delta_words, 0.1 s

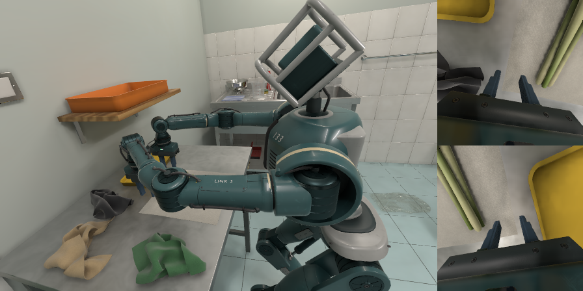R -274 463 797, -1 100 -1, -96 0 28, 40. L -321 466 631, 0 100 0, 96 0 -27, 40. Base. Camera 1330, -4 42 91, 99 10 0

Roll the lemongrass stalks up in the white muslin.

R right 1 down 3 tipaway 0 close 6 L right 2 down 3 near 1 close 5 B500500500
